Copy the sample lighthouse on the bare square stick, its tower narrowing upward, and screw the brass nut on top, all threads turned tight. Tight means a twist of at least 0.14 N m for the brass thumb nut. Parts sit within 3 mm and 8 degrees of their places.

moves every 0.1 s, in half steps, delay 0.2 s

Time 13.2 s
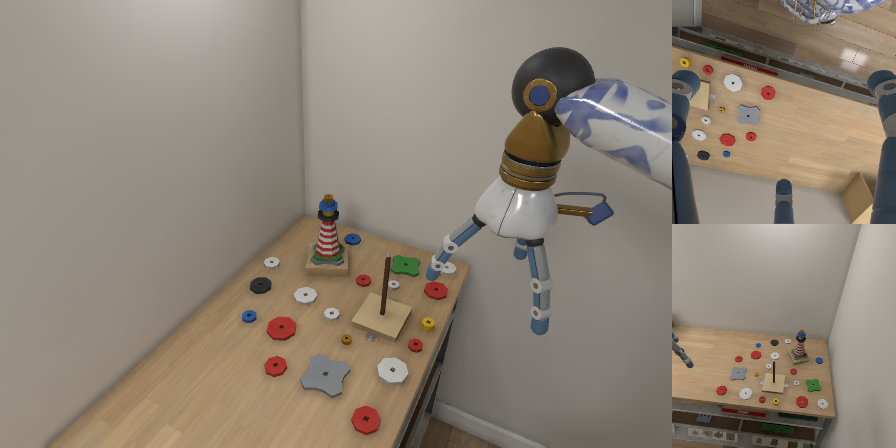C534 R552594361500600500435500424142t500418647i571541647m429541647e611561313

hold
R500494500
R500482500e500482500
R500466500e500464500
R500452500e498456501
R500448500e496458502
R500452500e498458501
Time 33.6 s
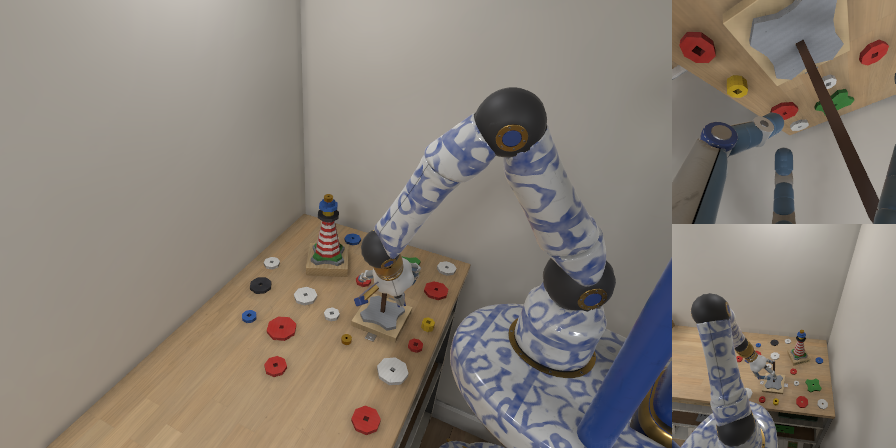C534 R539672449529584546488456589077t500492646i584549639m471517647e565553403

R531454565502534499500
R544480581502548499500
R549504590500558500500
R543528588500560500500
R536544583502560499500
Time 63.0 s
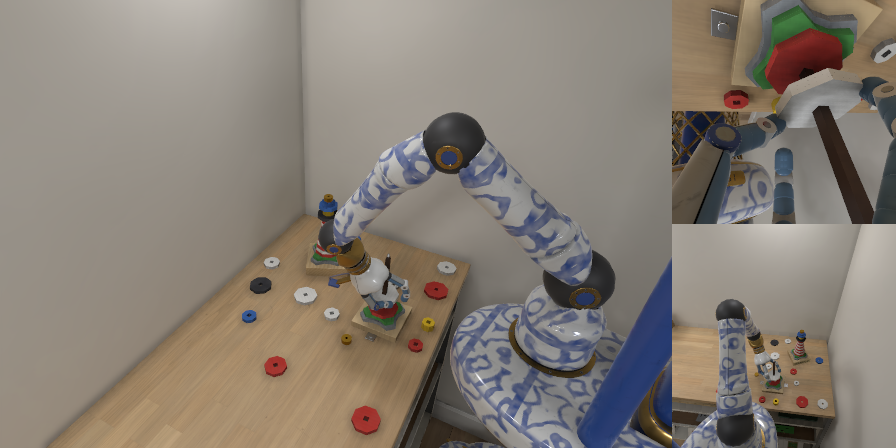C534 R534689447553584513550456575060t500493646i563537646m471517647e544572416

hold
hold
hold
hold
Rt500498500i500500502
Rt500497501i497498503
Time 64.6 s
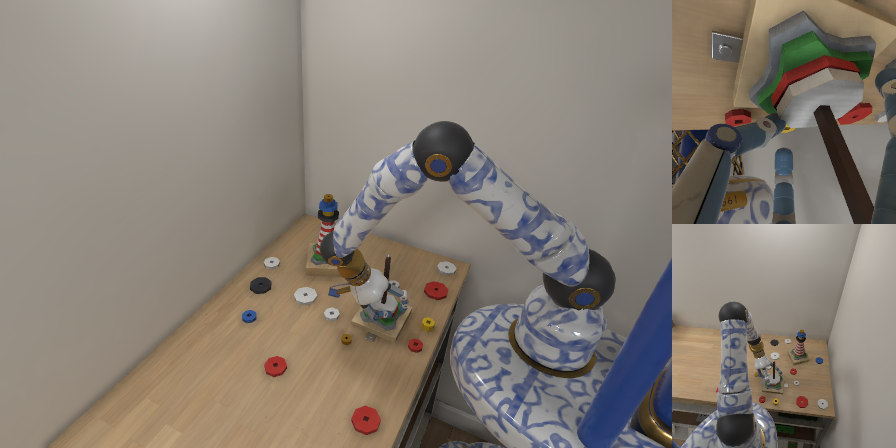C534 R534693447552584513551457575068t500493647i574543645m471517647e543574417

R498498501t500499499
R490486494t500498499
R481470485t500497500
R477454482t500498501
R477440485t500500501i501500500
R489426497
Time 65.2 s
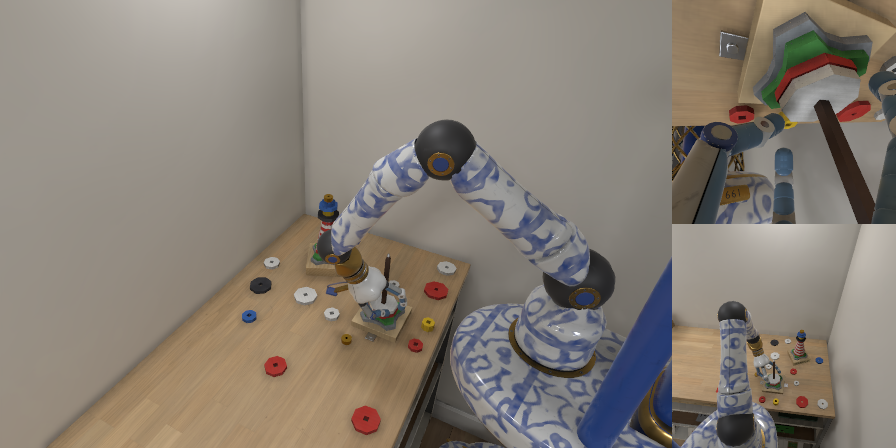C534 R531689445552584514551457575067t500491646i571542646m471517647e545571415

R507418510t500502500
R537416528
R561420540499502498500
R578438545499512498500
R585462546501522497500
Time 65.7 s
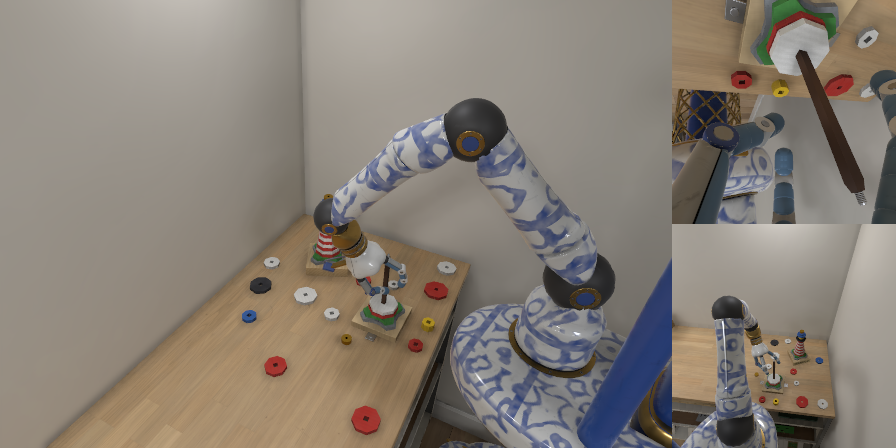C534 R534668448551585514551457575067t500492647i572542645m471517647e558558414

R583492543501530497500
R577522536501534497500
R566554536501538497500
R552578539502540499500
R535592545502542499500
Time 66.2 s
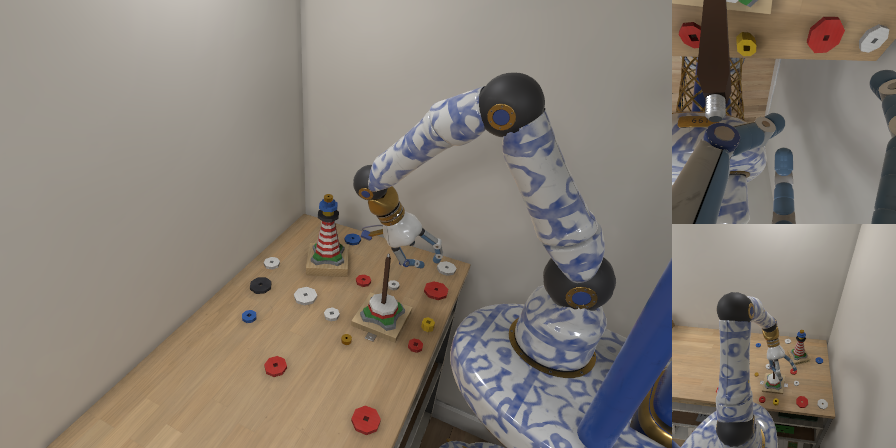C534 R555665459554584500567457560067t500492647i572542645m471517647e564556421

R520598548502540499500
R512594550502534499500e464572575
R507582548503524501500e477568568
R505562540503514501500
R501542529503508501500
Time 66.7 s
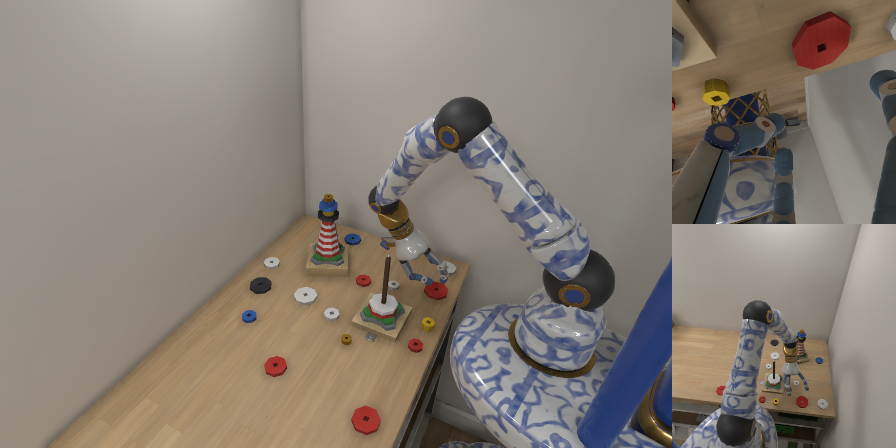C534 R563690471552583481583455532067t500492647i572542645m471517647e553575440

R500522513
hold
hold
hold
R514512493499498503500
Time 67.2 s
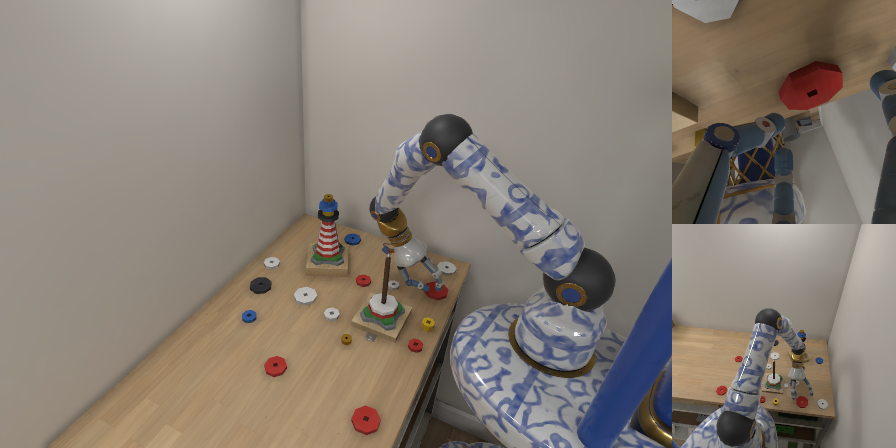C534 R563698476551583479585455527067t500492647i572542645m471517647e551580444

R527526486
R522532486
R512530492
R505518497501500502500
hold
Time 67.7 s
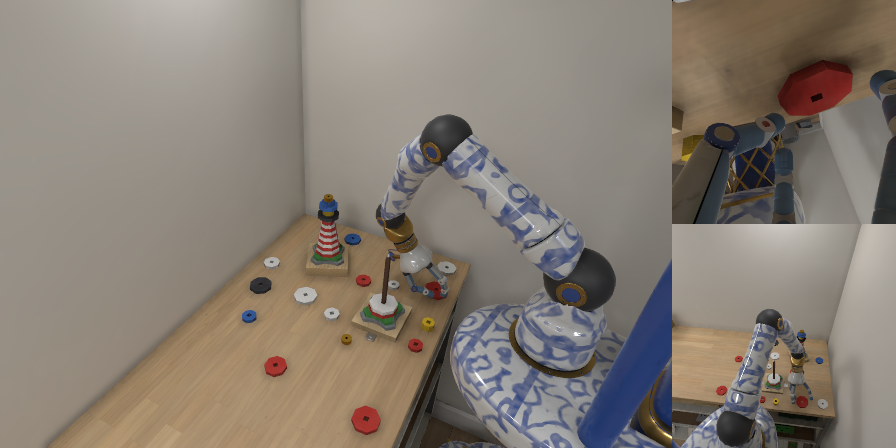C534 R567703474551584479585456528067t500492647i572542645m471517647e551582446

R500500500
hold
Ri497498500
Ri497498501
Ri496498501
Ri496497501
hold
Ri497498500
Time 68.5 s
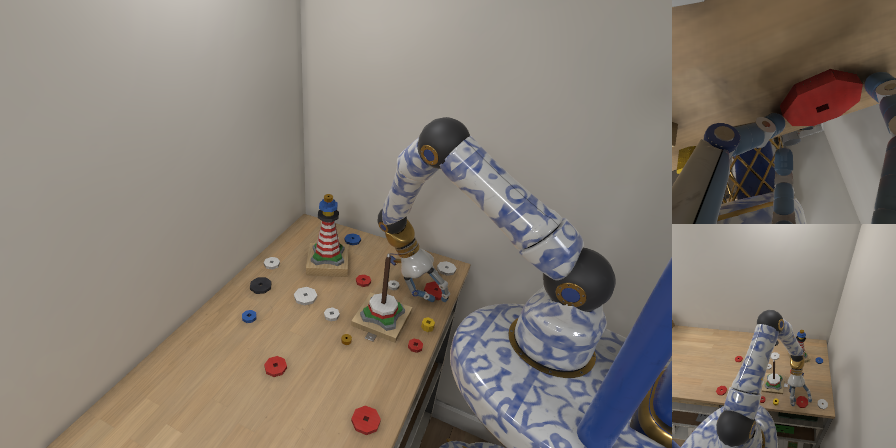C534 R568705474550584480585456528063t500492647i567538647m471517647e551583446

Ri497498500
Ri496498500
Ri496498500
Ri496498500
Ri495497500
Rt500499500i494497501
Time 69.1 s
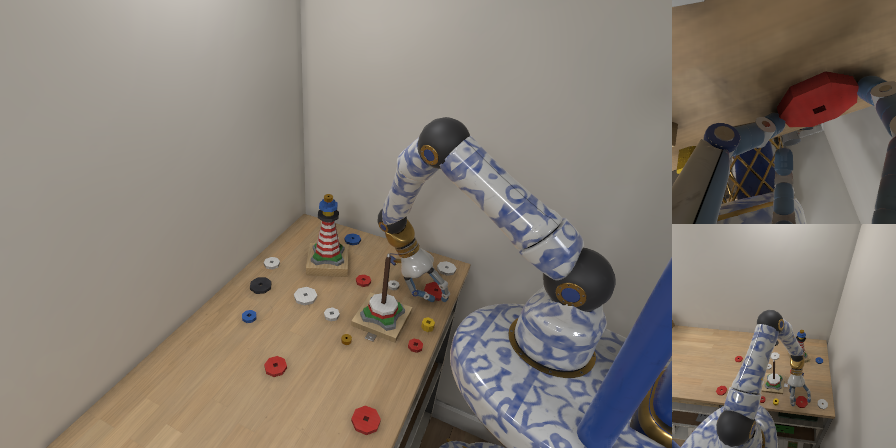C534 R568705474550584480585456528060t500492647i563536646m471517647e551583446

Ri492496501
R500496500i490494502
R497480499i489493502
R492458497
R480434492500502500500
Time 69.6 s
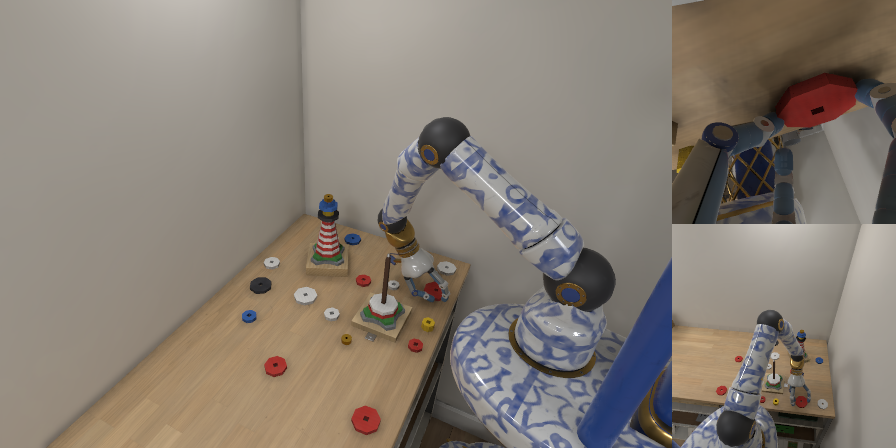C534 R567704474550584480585456528059t500490647i559535646m471517647e551581445

R469418487
R457406486497504499500
R450398485497506499500
R449394484497508499500
R450394481497508499500
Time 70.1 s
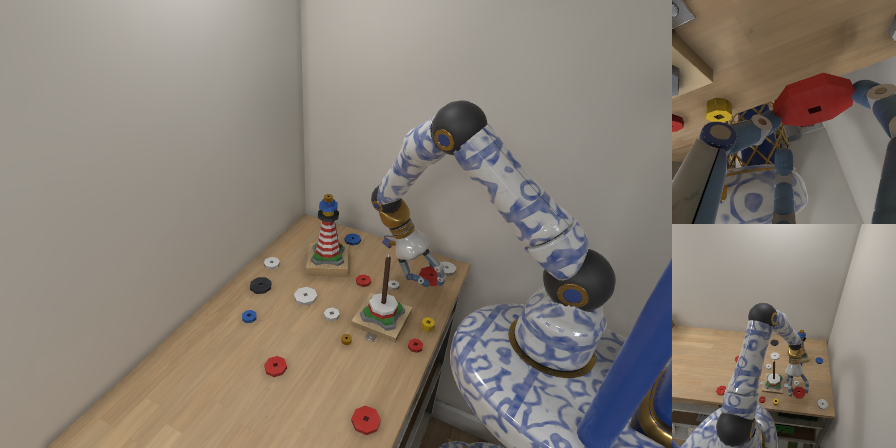C534 R559683471549585479586457526059t500488648i558535647m471517647e556568436

R448396477498508501500
R446400469498508501500
R439410457497506499500
R434426446497506499500
R431450441497506499500e496496479
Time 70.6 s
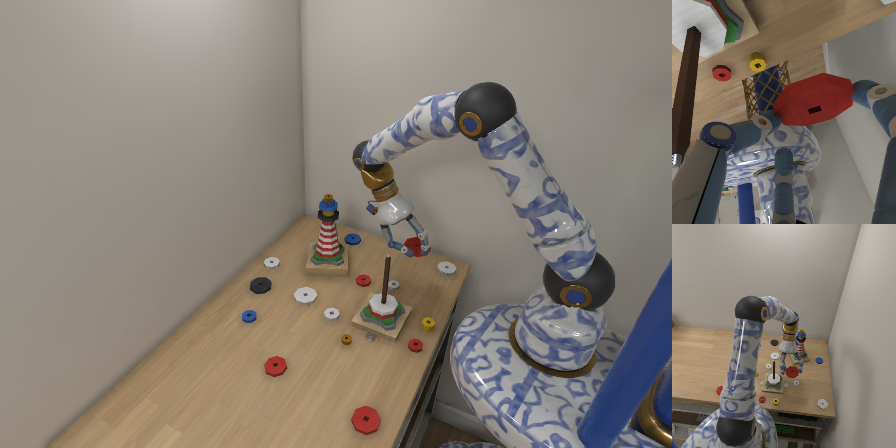C534 R545655464546585475588458521059t500488648i558535647m471517647e562559426

R436470441e490502485
R448482452
R462490466498502501500
R482496482
R495500494500502500500
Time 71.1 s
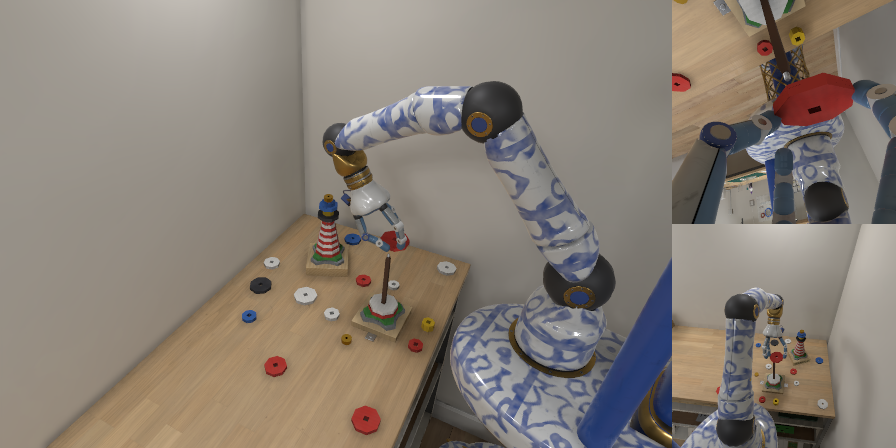C534 R529644449546585473589458519059t500488648i558535647m471517647e559559421

hold
hold
R504516507494496501500
R505534513488492502500
R503532510
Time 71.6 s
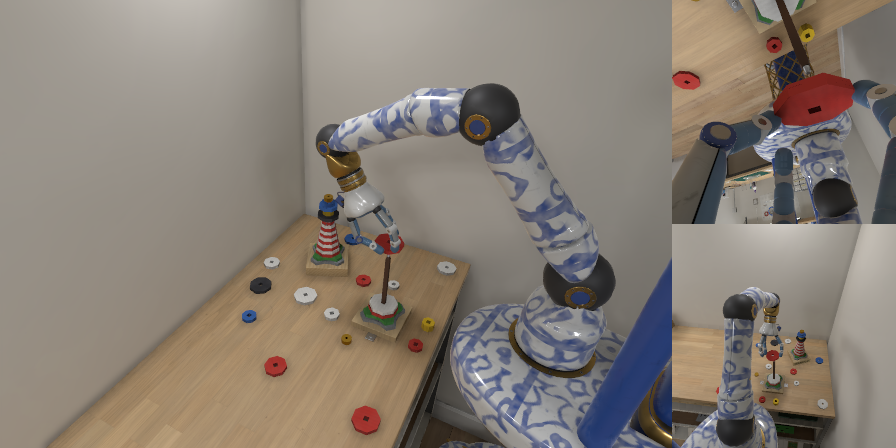C534 R527645448545585472589458518059t500488648i558535647m471517647e559560422

R501522502
R501518497
R500520500
R501520502
R500522500
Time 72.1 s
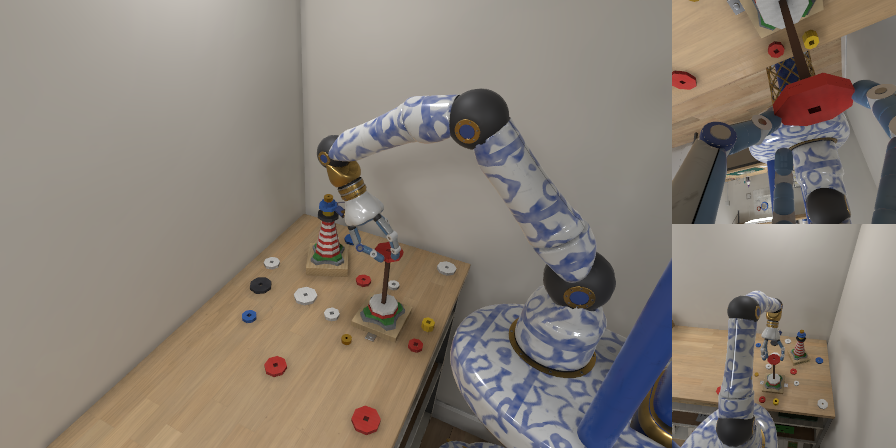C534 R528652449546583469589460523059t500488648i558535647m471517647e556563424

R500536500
R500554500
R500578500
R500596500
R500602500
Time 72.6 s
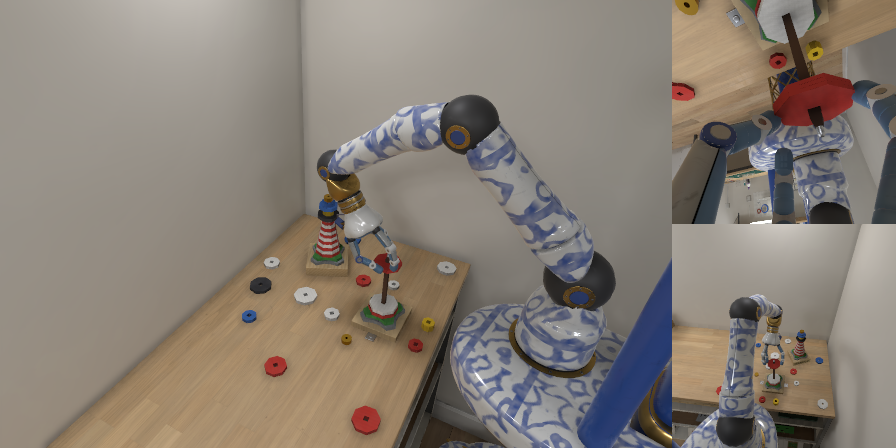C534 R528663449546583469589460523059t500488648i558535647m471517647e551568426

R500596500
R500574500
R500550500
R500526500
hold
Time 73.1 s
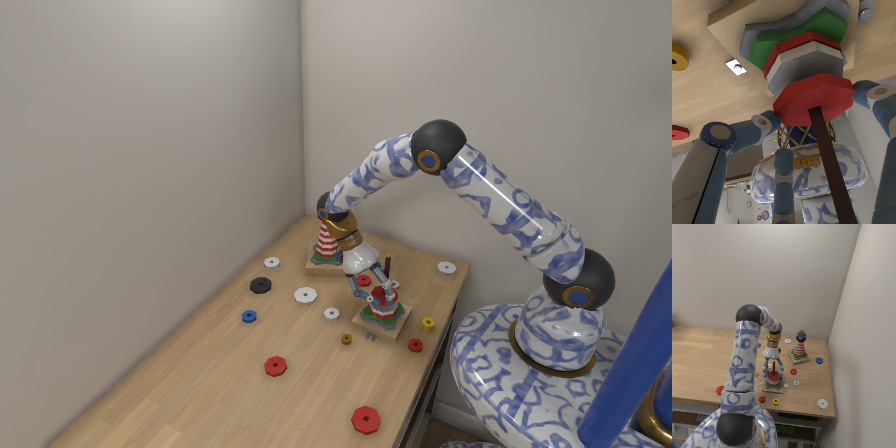C534 R528688449546583469588459523059t500488648i558535647m471517647e543580430

hold
hold
R500500500500498500500t500507498i500500502
Rt500510496i497498502
Rt500513495i496498503
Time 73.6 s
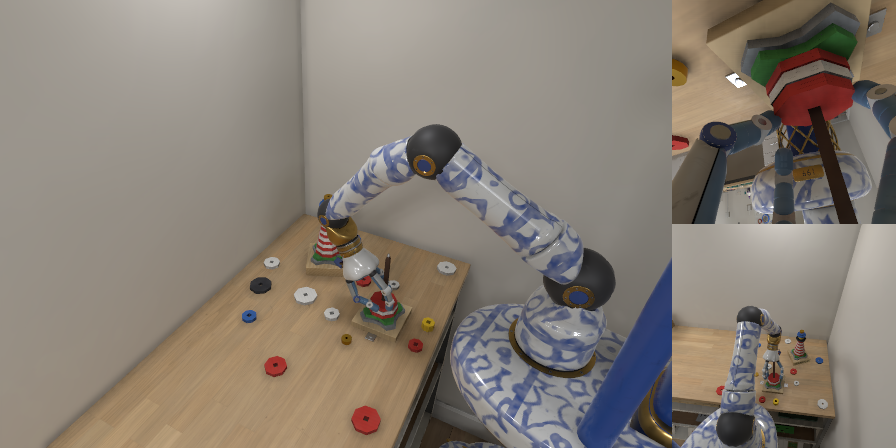C534 R528690449546583469589460523059t500488648i558535647m471517647e543580431

Rt500512494i496497503
Ri496496503
Rt500508495i499497502
hold
hold
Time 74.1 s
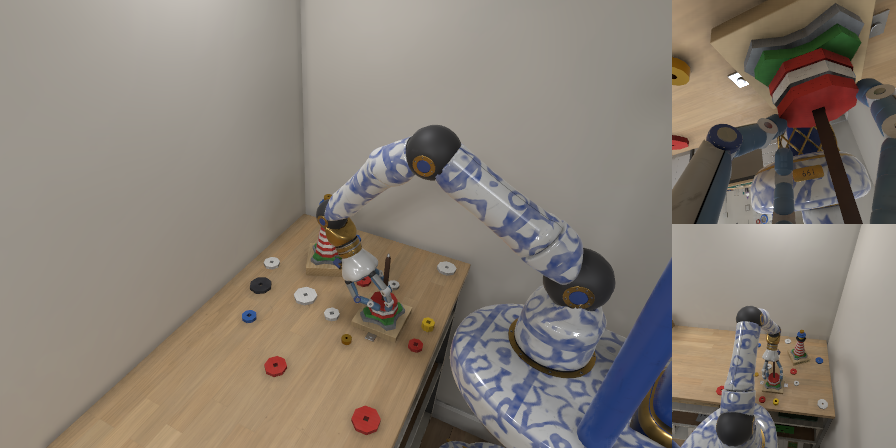C534 R527690449546584470588460524057t500495646i561537649m471517647e543580430

hold
R489484501t500496502i509505497
R476470501t500494502i511507495
R466468500500490500500t500491503i511507495
R457474500500478500500t500498501i504502498
R452482502502466499500t500502500i499498501
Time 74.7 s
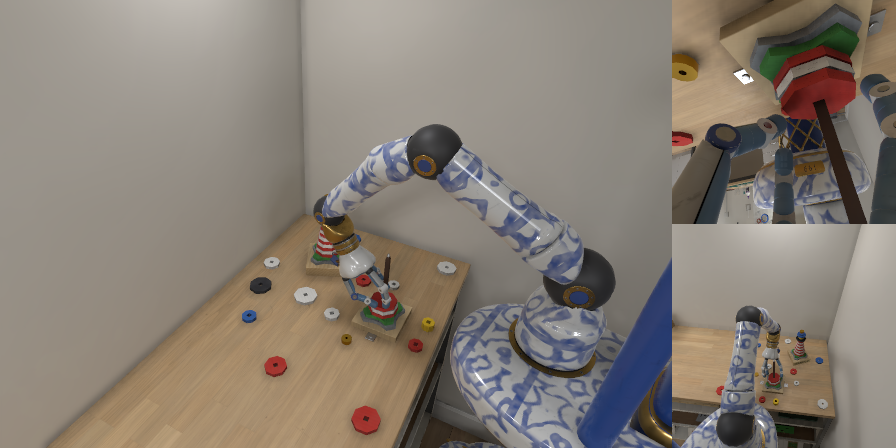C534 R524686449546584470588460524067t500491647i570542646m471517647e542580429

R468492503502472499500t500504499i497497502
hold
R500500500i498499501
hold
hold
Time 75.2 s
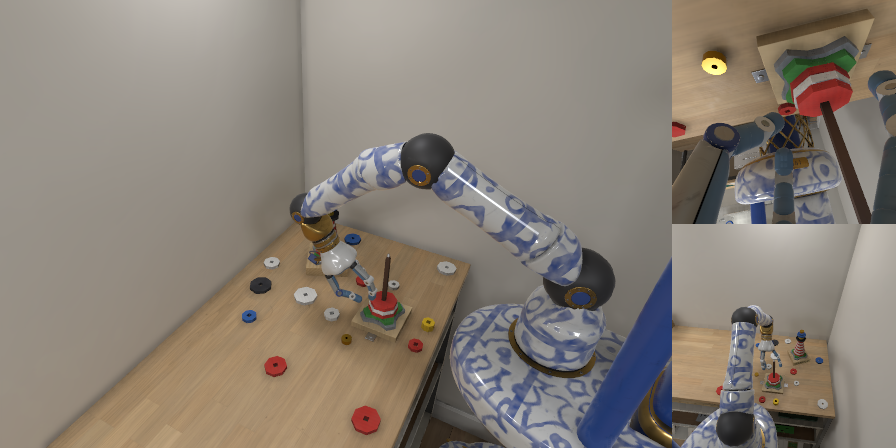C534 R516683450551584480582459541066t500492647i570541647m471517647e539582426

R492498502500492500500
R479496504502480499500
R465500507502464499500
R456506511503446501500
R455512514504436500500
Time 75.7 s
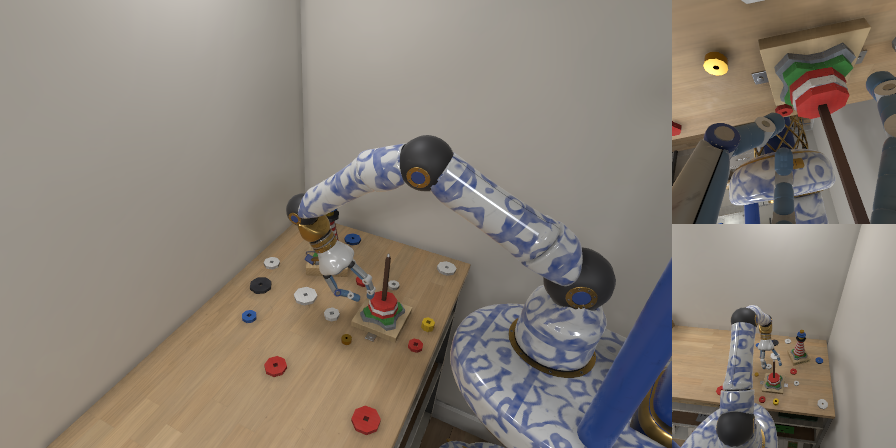C534 R513682450553583487577459549065t500492647i570541647m471517647e537585424

R459516517504434500500
R461522520504434503500
R461524525504434503500
R462526526504434503500
R461530529504434503500
